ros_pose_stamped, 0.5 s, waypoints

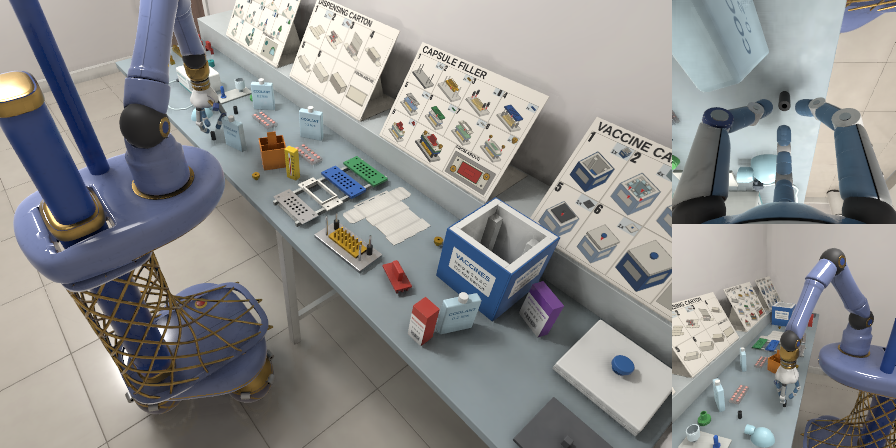R 338 329 53, 2 1 -100, -86 50 -1, 30, tips 0 -23 147, 20 12 147, -20 11 147. Base. Camera -156 -1031 906, 44 57 -69, 79 -61 0
pose: {position: {x: 0.3384, y: 0.3286, z: 0.0533}, orientation: {x: -0.498, y: 0.867, z: -0.001, w: 0.009}}
gripper: {position: 0.0300}
thumb: {thumb_x: 0.0000, thumb_y: -0.0231, thumb_z: 0.1465}
index: {index_x: 0.0198, index_y: 0.0118, index_z: 0.1466}
middle: {middle_x: -0.0198, middle_y: 0.0114, middle_z: 0.1466}
base: {forward: 0.0000, left: 0.0000, turn_left: 0.000}

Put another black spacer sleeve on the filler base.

pose: {position: {x: 0.3371, y: 0.3256, z: 0.0303}, orientation: {x: -0.498, y: 0.867, z: -0.001, w: 0.009}}
thumb: {thumb_x: 0.0000, thumb_y: -0.0234, thumb_z: 0.1465}
middle: {middle_x: -0.0195, middle_y: 0.0119, middle_z: 0.1466}
base: {forward: 0.0000, left: 0.0001, turn_left: 0.000}
